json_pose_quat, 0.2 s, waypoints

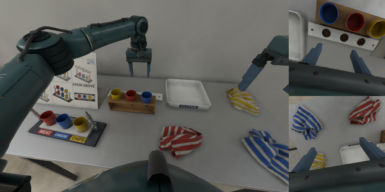R 375 -300 295, 0 0 -100, 0 100 0, 110. L 587 77 184, 0 -1 -100, -1 100 -1, 72. Base. Head 6 43. Camera 111 8 478, 73 7 -68, 10 -100 0
{"right": {"position": [0.375, -0.300, 0.295], "rotation": [0.000, 0.000, 1.000, 0.000], "gripper": 0.110}, "left": {"position": [0.587, 0.077, 0.184], "rotation": [0.002, -0.003, 1.000, -0.004], "gripper": 0.072}, "base": [0.000, 0.000, 0.000], "head": [0.098, 0.750]}

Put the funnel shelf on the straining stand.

{"left": {"position": [0.588, 0.077, 0.176]}}
